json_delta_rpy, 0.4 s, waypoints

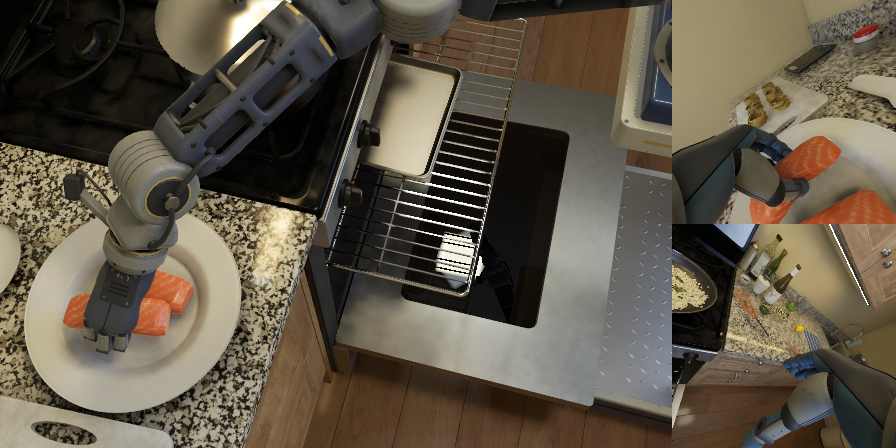R 453 -388 612, 0 0 -100, 74 -67 0, 81, tips 13 -10 103, 18 89 104, 3 90 105, -11 90 102. L 821 584 397, 30 1 -95, 2 -100 0, 27, tips 13 -17 104, 18 -56 105, 3 -56 105, -11 -53 103. Camera 445 755 1179, 18 -41 -90, -96 -28 -6

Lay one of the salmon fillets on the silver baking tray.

{"right": {"position": {"x": 0.1, "y": 0.2, "z": -0.1}}, "left": {"position": {"x": -0.2, "y": 0.0, "z": 16.1}, "rotation": {"roll": -0.1, "pitch": 0.1, "yaw": 0.0}, "grip": 0.11, "thumb": {"thumb_x": 0.1, "thumb_y": -13.7, "thumb_z": -3.1}, "index": {"index_x": -0.8, "index_y": 7.7, "index_z": -1.9}, "middle": {"middle_x": 0.0, "middle_y": 3.1, "middle_z": -1.0}, "ring": {"ring_x": 0.4, "ring_y": 2.2, "ring_z": -0.8}}}
